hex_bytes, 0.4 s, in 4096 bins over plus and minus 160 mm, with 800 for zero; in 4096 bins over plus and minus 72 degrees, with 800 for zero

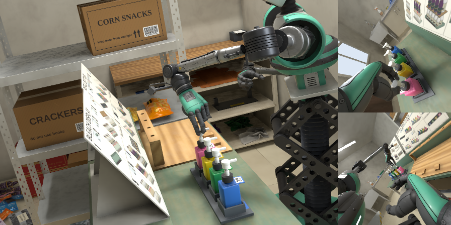R 287 524 1658, 45 1 -89, -89 1 -45, 51, tips 15 14 124, 24 80 126, 6 80 125, -10 40 66, -21 39 60. L 8 536 1247, 19 98 3, -28 3 96, 14, tips 15 -31 124, 24 -59 125, 6 -62 125, -10 -43 56, -22 -42 51. Base. Camera 707, -6 34 94, 99 17 0

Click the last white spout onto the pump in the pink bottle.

8008008008008008007828008008008008008008008008008008008008008008008167FF851800800800FEF800800800800800800800800800800800800800800800800800800
